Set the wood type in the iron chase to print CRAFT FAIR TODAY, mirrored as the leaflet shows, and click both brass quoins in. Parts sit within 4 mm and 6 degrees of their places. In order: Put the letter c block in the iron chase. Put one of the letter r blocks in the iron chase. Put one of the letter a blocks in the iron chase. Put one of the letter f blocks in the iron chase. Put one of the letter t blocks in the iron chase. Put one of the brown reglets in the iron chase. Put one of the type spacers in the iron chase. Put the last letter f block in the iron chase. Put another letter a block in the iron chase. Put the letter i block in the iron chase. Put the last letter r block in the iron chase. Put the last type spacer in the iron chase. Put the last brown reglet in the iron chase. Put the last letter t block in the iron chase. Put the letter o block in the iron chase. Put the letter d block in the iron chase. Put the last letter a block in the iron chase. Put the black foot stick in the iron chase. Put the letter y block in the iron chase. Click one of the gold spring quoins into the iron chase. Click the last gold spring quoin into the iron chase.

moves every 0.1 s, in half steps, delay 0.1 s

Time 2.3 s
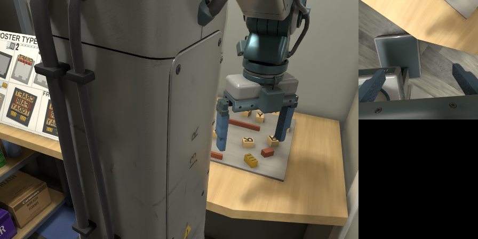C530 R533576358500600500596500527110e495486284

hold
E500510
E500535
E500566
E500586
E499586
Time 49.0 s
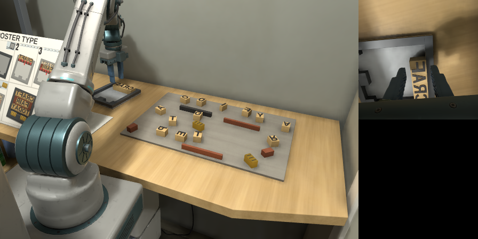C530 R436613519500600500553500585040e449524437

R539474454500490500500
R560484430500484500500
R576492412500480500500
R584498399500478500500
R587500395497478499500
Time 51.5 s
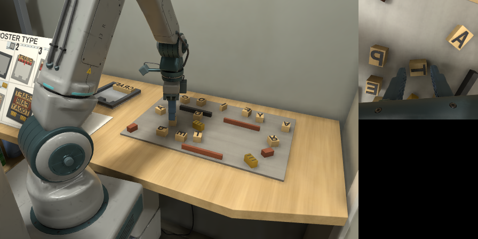C530 R494617452500600500504500600040e471496392

R500516500
R500510500
hold
hold
R500498500500500500495
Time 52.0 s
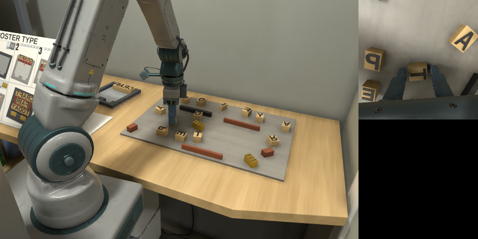C530 R494620452500600500505500600040e473498394

R500500500
hold
R500502500
R500500500500500500491
hold
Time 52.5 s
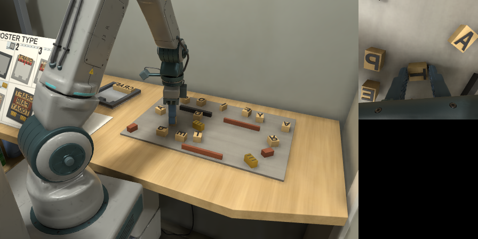C530 R494620452500600500505500600030e473498394

R500500500
hold
R500500500500500500496
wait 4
R500492500
R500482500
R500470500
R498460501
R494454506500502500500
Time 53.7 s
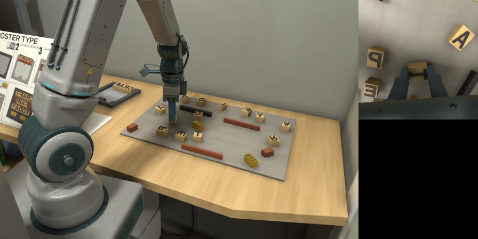C530 R494617452500600500505500600030e471496392

R485456515
R469466532500506500500
R455476551500510500500
R438488571500514500500
R425498585500518500500
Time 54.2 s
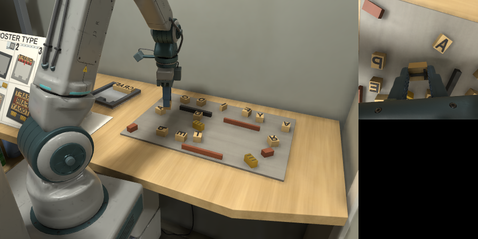C530 R489607458500600500510500600030e466494391

R418500593500520500500
R415500595501520502500
R416500597501518502500
R417502596502518499500
R416502594502520499500
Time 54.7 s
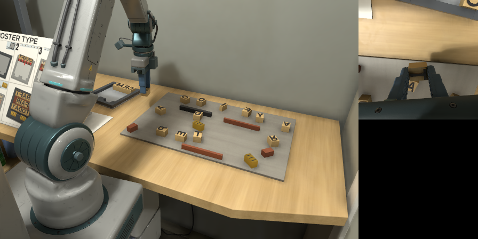C530 R467606481500600499526501596030e463500407

R416504594502520499500
R416510594501518502500
R416516594501518502500
R419518591502518499500
R423518586502518499500
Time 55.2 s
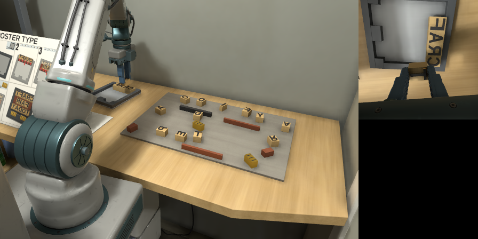C530 R445609506500600499543501590030e455512426

R436518572502514499500
R454516554503510501500
R471512531503506501500
R485506515
R497502506500502500500
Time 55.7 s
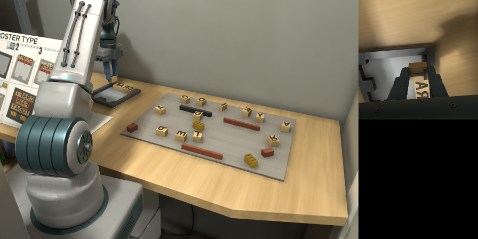C530 R430613522500600500553500585030e446526439

hold
hold
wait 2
R500500500
R500502500
R499508498
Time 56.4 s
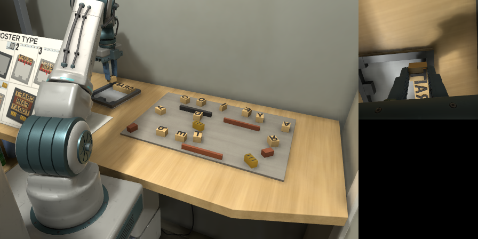C530 R430613523500600500554500584030e445527440

R501512497
R502516499
R503514501
R502508499
R504504498
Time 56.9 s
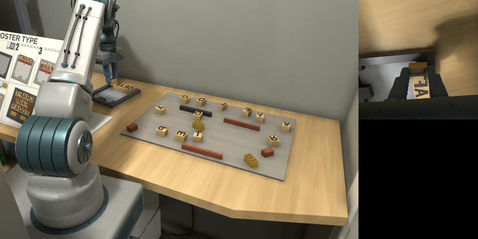C530 R430617523500600500554500584030e446528441

R504504498
R502510499
R499514498
R500514500
R500510500
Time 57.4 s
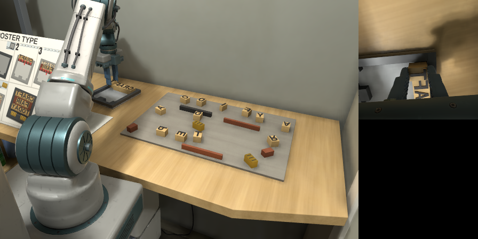C530 R430619522500600500554500584030e446528441

R501508502
R502504504
hold
R501500502
hold
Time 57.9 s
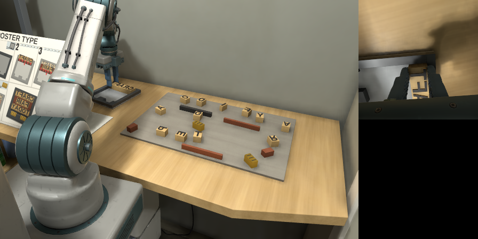C530 R431620523500600500554500584030e446529442

hold
R501500502500500500510
R501500502500500500504
hold
hold
R499496498
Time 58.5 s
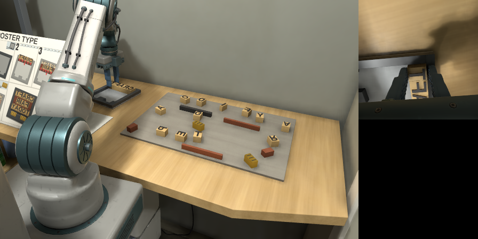C530 R431620523500600500554500584034e446530442

R500490500
R500478500
R500468500
R503462494500500500484
R510460488
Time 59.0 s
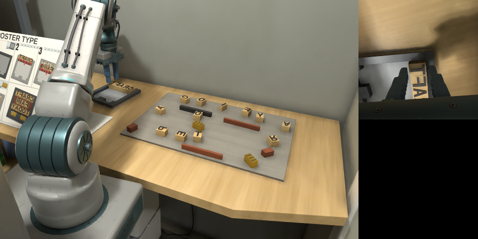C530 R431616523500600500554500584034e446528441

R522464473
R538474453500498500500
R556484430500496500500
R570492411
R577498398498496501500
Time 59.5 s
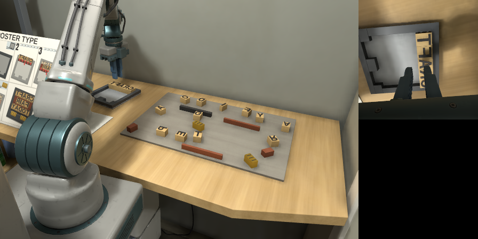C530 R440609511500600500552500585018e450517432

R581500393
R583500392500496500500
R585500391500496500500
R582500391497496499500
R583500392497496499500
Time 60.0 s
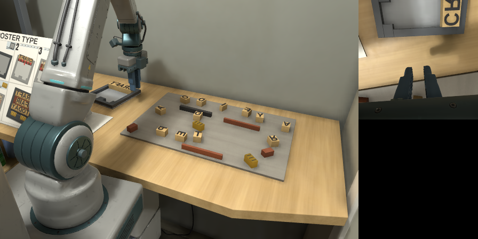C530 R462609484500600501549500587018e459502411

R583500392
R583500392500496500500
R581500393
R583500392498496501500
R583500392498496501500
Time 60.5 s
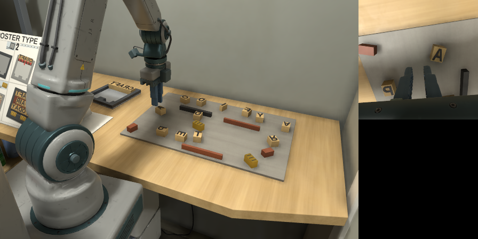C530 R484609456500600501546499589018e462494393

R583502392500496500500
R582504393499496498500
R581508393497496499500
R581510396498496501500
R579512397500496500500
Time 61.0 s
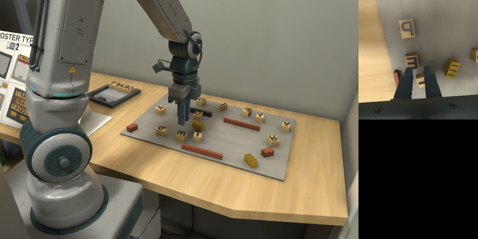C530 R506610429500600500543500590018e463490380

R569512409
R555512428499498498500
R536510453
R520506474
R508504489
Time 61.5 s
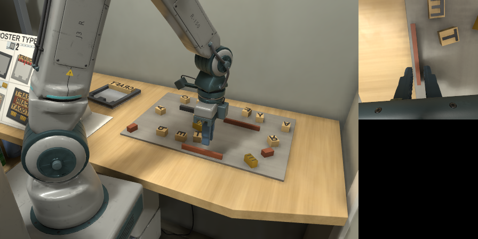C530 R520613410500600500541500591018e468491374

hold
R500500500
hold
hold
R501510502
R501522502
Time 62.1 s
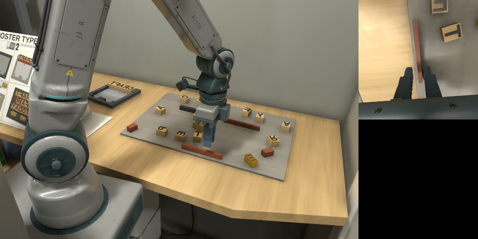C530 R521613409500600500541500591018e469491374

R501532502
R501532502
R500528500
R500520500
hold
